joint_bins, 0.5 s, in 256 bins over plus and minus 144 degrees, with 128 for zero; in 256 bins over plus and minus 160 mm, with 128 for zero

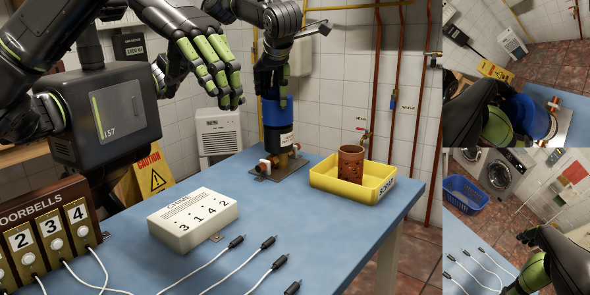R joints 110 30 -63 70 -110 101 -146, 578 -202 322, 0 0 -100, 100 0 0, 96, tips 15 -12 123, 21 106 124, 4 106 125, -13 107 122, -28 104 102. L joints 135 13 -141 71 135 -115 165, 462 219 196, -1 0 -100, 70 -71 -1, 73, tips 15 -5 125, 21 -93 126, 4 -93 126, -13 -86 122, -27 -88 109. Torso joints 285. Base. Camera 888 -551 430, -58 72 -38, 80 60 -9

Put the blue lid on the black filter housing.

128 128 128 128 128 128 128 255 128 128 128 128 128 128 128 128 128 128 128 128 128 128 128 131 131 132 139 116 134 114 154 128 128 128 128 128 128 128 128 128 128 128 128 128 128 128 128 128 128 128
